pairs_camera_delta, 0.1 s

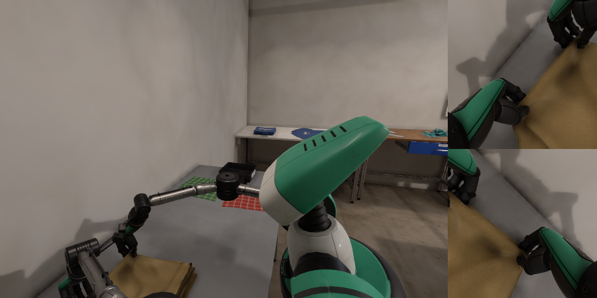R -350 402 840, 22 95 23, -96 16 25, 4, tips 15 40 123, 23 58 125, 3 59 125, -13 55 122, -28 54 109. L -402 454 665, 18 97 17, 83 -6 -56, 3, tips 18 -41 123, 24 -59 126, 4 -58 125, -13 -54 122, -28 -54 109. Base. Camera 681, -1 -96 -29

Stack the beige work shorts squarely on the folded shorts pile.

R: position x=-2 y=-1 z=+2 rotation rx=+0.2 ry=-0.1 rz=+0.4 grip=-4 thumb thumb_x=+5 thumb_y=+28 thumb_z=-14 index index_x=-3 index_y=-18 index_z=-8 middle middle_x=+1 middle_y=-8 middle_z=-3 ring ring_x=+0 ring_y=-1 ring_z=+0 little little_x=+0 little_y=+0 little_z=+0 | L: position x=-1 y=+0 z=+1 grip=-3 thumb thumb_x=+1 thumb_y=-29 thumb_z=-15 index index_x=-3 index_y=+19 index_z=-8 middle middle_x=+1 middle_y=+8 middle_z=-3 ring ring_x=+0 ring_y=+0 ring_z=+0 | base forward=+0 left=+0 turn_left=+0.0
